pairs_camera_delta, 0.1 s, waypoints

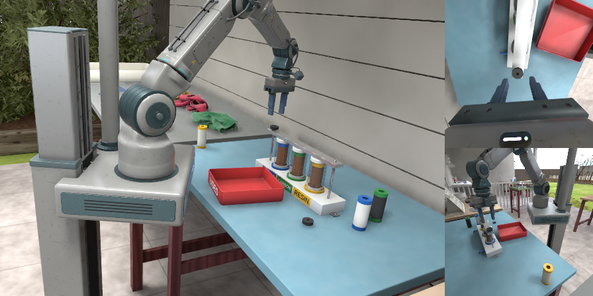R 195 -134 1373, -9 94 34, -79 14 -60, 45. Base. Camera 557, 7 -94 -34

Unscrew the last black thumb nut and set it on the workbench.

position x=+1 y=+11 z=+5 rotation rx=-0.6 ry=+7.6 rz=+2.7 | base forward=+0 left=+0 turn_left=+0.0
